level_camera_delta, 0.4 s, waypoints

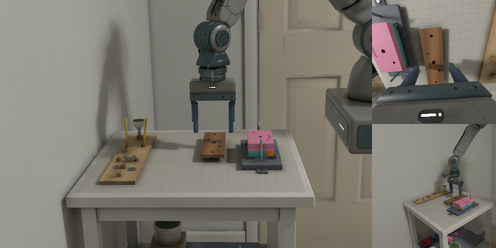R 55 363 1280, -1 100 0, -100 -1 9, 76. Base. Camera 1242, -1 26 96, 100 4 0

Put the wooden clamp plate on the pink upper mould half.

R499534497500500500499 B500500500
